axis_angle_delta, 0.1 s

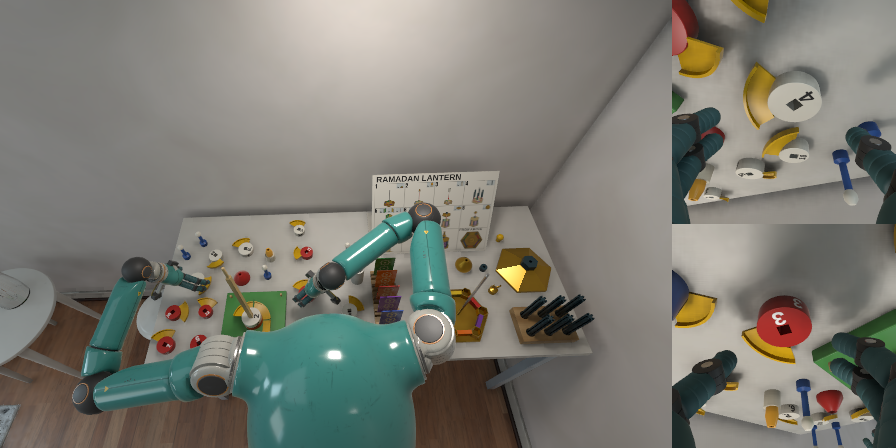R 338 58 67, 28 33 -90, -77 64 0, 76, tips 0 -47 145, 12 46 146, -12 46 147. L 406 446 67, 35 -24 -91, 57 82 0, 101, tips 0 60 145, 12 -58 147, -12 -58 147. Base. Camera -141 -16 1112, 57 -2 -82, -6 -100 -1

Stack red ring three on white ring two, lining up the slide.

right position: 0.2 0.2 -1.0; rotation: 0.00 0.00 -1.00 1.0; gripper: 7.1; thumb: 0.0 0.4 0.0; index: 0.0 -0.5 0.0; middle: 0.0 -0.4 0.0
left position: 0.0 0.0 0.0; rotation: 0.39 0.04 -0.92 0.1; gripper: 10.1; thumb: 0.0 0.0 0.0; index: 0.0 0.0 0.0; middle: 0.0 0.0 0.0
base: 0.0 0.0 0.0
